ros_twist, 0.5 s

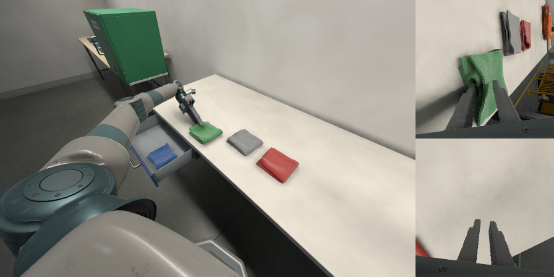R 527 -402 1002, 0 0 -100, -82 -58 0, 18. L 624 409 836, -22 -79 -57, -16 -55 82, 33. Base. Head 32 46. Camera 123 43 1366, 59 37 -72, 53 -85 0

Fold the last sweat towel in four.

right_twist: {linear: {x: 0.000, y: 0.000, z: 0.000}, angular: {x: 0.00, y: 0.00, z: 0.00}}
right_gripper: {position: 0.018}
left_twist: {linear: {x: -0.004, y: -0.014, z: 0.021}, angular: {x: 0.00, y: 0.00, z: 0.00}}
left_gripper: {position: 0.046}
cmd_vel: {linear: {x: 0.000, y: 0.000}, angular: {z: 0.000}}
head: {pan: 0.00, tilt: 0.00}
